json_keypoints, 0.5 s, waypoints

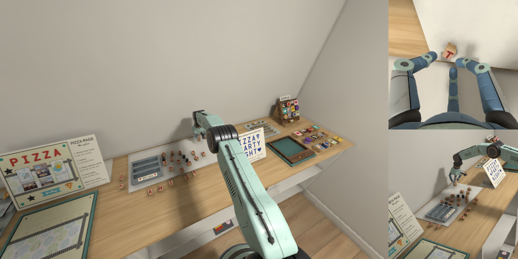R 761 -141 63, 33 -11 -94, 44 90 5, 32, tips 0 -44 147, 12 7 147, -12 7 147. Base. Camera 49 177 736, 73 -30 -62, -38 -93 0
{"arm": {"points": [721.5, -128.6, 175.4, 750.0, -164.6, 61.5, 772.6, -118.4, 64.2], "thumb": [0.0, -43.5, 146.7], "index": [12.1, 6.7, 146.7], "middle": [-12.0, 7.1, 146.8]}, "base": [0.0, 0.0, 0.000]}

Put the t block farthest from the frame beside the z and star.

{"arm": {"points": [725.7, -123.0, 143.4, 752.7, -165.1, 31.3, 776.4, -119.5, 31.6], "index": [12.1, 6.6, 146.6], "middle": [-11.7, 7.2, 147.0]}}
